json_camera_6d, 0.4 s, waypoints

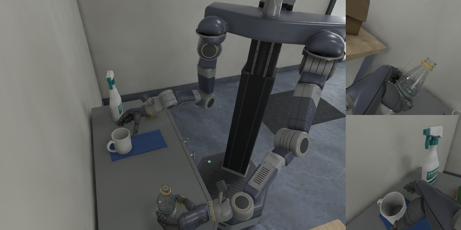R -209 64 1036, -48 87 6, -71 -43 56, 96, tips 15 -12 123, 21 106 124, 4 105 125, -13 106 121, -28 103 103. L -20 298 750, -77 -13 62, 58 -52 62, 55, tips 16 -10 125, 21 -80 126, 4 -80 126, -12 -80 122, -27 -77 109. Camera 811, -1 -77 -64
{"right": {"position": [-0.209, 0.064, 1.036], "rotation": [-0.518, -0.230, -0.824, -0.706, -0.429, 0.563], "gripper": 0.096, "thumb": [0.015, -0.012, 0.123], "index": [0.021, 0.106, 0.124], "middle": [0.004, 0.105, 0.125], "ring": [-0.013, 0.106, 0.121], "little": [-0.028, 0.103, 0.103]}, "left": {"position": [-0.020, 0.298, 0.750], "rotation": [-0.246, -0.844, -0.477, 0.584, -0.522, 0.622], "gripper": 0.055, "thumb": [0.016, -0.010, 0.125], "index": [0.021, -0.080, 0.126], "middle": [0.004, -0.080, 0.126], "ring": [-0.012, -0.080, 0.122], "little": [-0.027, -0.077, 0.109]}}

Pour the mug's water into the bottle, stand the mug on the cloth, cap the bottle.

{"right": {"position": [-0.197, 0.040, 1.034], "rotation": [-0.517, -0.229, -0.825, -0.706, -0.430, 0.563], "gripper": 0.096, "thumb": [0.015, -0.012, 0.123], "index": [0.021, 0.105, 0.124], "middle": [0.004, 0.106, 0.125], "ring": [-0.013, 0.106, 0.121], "little": [-0.028, 0.104, 0.103]}, "left": {"position": [-0.020, 0.297, 0.750], "rotation": [-0.246, -0.844, -0.477, 0.584, -0.522, 0.622], "gripper": 0.041, "thumb": [0.016, -0.023, 0.124], "index": [0.021, -0.076, 0.125], "middle": [0.005, -0.073, 0.124], "ring": [-0.012, -0.078, 0.121], "little": [-0.027, -0.077, 0.109]}}
